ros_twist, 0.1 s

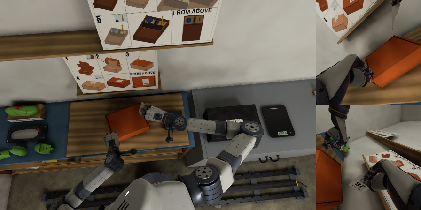R 501 -117 253, 70 29 -65, 22 78 59, 0, tips 16 40 124, 22 51 125, 4 51 125, -13 47 122, -28 50 110. L 438 82 140, 26 -1 -97, -96 3 -26, 0, tips 14 -39 124, 22 -48 125, 4 -49 124, -12 -51 121, -28 -90 109. Base. Camera 140 -68 1236, 35 -13 -93, -34 -94 0

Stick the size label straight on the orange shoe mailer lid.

right_twist: {linear: {x: 0.101, y: 0.058, z: -0.015}, angular: {x: 0.32, y: 0.68, z: -0.92}}
right_gripper: {position: 0.000}
right_thumb: {thumb_x: 0.000, thumb_y: 0.000, thumb_z: 0.000}
right_index: {index_x: 0.000, index_y: 0.000, index_z: 0.000}
right_middle: {middle_x: 0.000, middle_y: 0.000, middle_z: 0.000}
right_ring: {ring_x: 0.000, ring_y: 0.000, ring_z: 0.000}
right_little: {little_x: 0.000, little_y: 0.000, little_z: 0.000}
left_twist: {linear: {x: 0.000, y: 0.000, z: 0.000}, angular: {x: 0.00, y: 0.00, z: 0.00}}
left_gripper: {position: 0.001}
left_thumb: {thumb_x: 0.000, thumb_y: 0.000, thumb_z: 0.000}
left_index: {index_x: 0.000, index_y: 0.000, index_z: 0.000}
left_middle: {middle_x: 0.000, middle_y: 0.000, middle_z: 0.000}
left_ring: {ring_x: 0.000, ring_y: 0.000, ring_z: 0.000}
left_little: {little_x: 0.000, little_y: 0.000, little_z: 0.000}
cmd_vel: {linear: {x: 0.000, y: 0.000}, angular: {z: 0.00}}
